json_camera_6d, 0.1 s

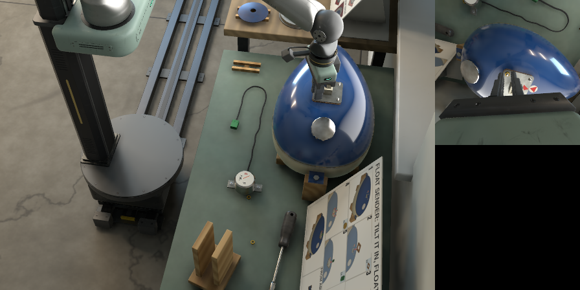R 260 -139 1555, 3 60 80, -17 -78 60, 14. Camera 1399, -4 -60 -80
{"arm": {"position": [0.260, -0.139, 1.555], "rotation": [-0.984, 0.159, -0.076, -0.172, -0.784, 0.597], "gripper": 0.014}}

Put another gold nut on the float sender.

{"arm": {"position": [0.256, -0.146, 1.539], "rotation": [-0.983, 0.166, -0.081, -0.181, -0.782, 0.596], "gripper": 0.014}}
